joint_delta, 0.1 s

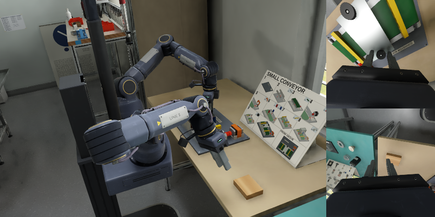R joints -52 -47 -54 140 -81 76 18, 257 -412 187, 28 -32 -91, -12 93 -36, 32. L joints 17 60 59 100 111 -77 -149, 449 53 110, 0 0 -100, 62 78 0, 39. Torso joints 576. Base. Camera -95 -1020 789, 24 85 -47, 94 -32 -11

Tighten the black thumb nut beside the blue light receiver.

L499501500500500500499508 B500500500
